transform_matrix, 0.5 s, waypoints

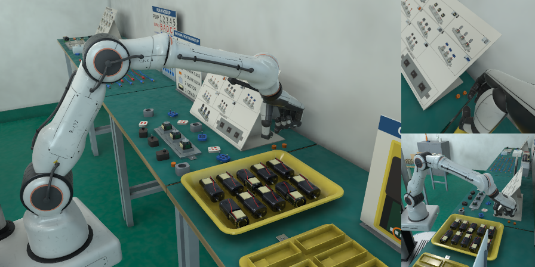R 738 -175 71, 1 4 -100, 99 12 1, 10, tips 25 44 155, 25 89 157, 9 61 105, -14 57 94, -30 56 84. Base. Camera -145 -846 585, 59 69 -42, 76 -65 -2
matrix: -0.123 0.992 0.009 0.738 0.992 0.122 0.040 -0.175 0.039 0.014 -0.999 0.071; gripper: 0.010; thumb: 0.025 0.044 0.155; index: 0.025 0.089 0.157; middle: 0.009 0.061 0.105; ring: -0.014 0.057 0.094; little: -0.030 0.056 0.084
base: 0.000 0.000 0.000

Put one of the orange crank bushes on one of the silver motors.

matrix: -0.255 0.967 -0.002 0.813 0.967 0.255 -0.001 -0.184 -0.001 -0.002 -1.000 0.050; thumb: 0.025 0.045 0.154; middle: 0.009 0.062 0.104
